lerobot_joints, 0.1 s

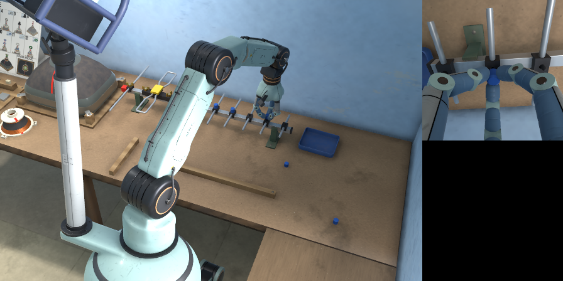R joints 17 28 78 4 62 -75, 540 -159 835, 0 0 -100, 55 83 0, 10, tips 0 -13 146, 12 6 146, -12 7 146. Torso joints 110. Base. Camera -751 -471 1915, 68 28 -68, 38 -92 0
{"j1.pos": 16.7, "j2.pos": 28.5, "j3.pos": 77.8, "j4.pos": 4.2, "j5.pos": 61.8, "j6.pos": -74.9, "grip.pos": 7, "thumb_x.pos": 0.0, "thumb_y.pos": -12.5, "thumb_z.pos": 146.1, "index_x.pos": 12.1, "index_y.pos": 6.5, "index_z.pos": 146.0, "middle_x.pos": -11.6, "middle_y.pos": 6.9, "middle_z.pos": 146.1, "t1.pos": 110.3, "forward.pos": 0.0, "left.pos": 0.0, "turn_left.pos": 0.0}

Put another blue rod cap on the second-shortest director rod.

{"j1.pos": 16.7, "j2.pos": 28.8, "j3.pos": 78.2, "j4.pos": 4.2, "j5.pos": 61.1, "j6.pos": -74.9, "grip.pos": 0, "thumb_x.pos": 0.0, "thumb_y.pos": -2.9, "thumb_z.pos": 141.5, "index_x.pos": -0.9, "index_y.pos": 0.5, "index_z.pos": 139.0, "middle_x.pos": 0.9, "middle_y.pos": -0.5, "middle_z.pos": 139.0, "t1.pos": 110.3, "forward.pos": 0.0, "left.pos": 0.0, "turn_left.pos": 0.0}
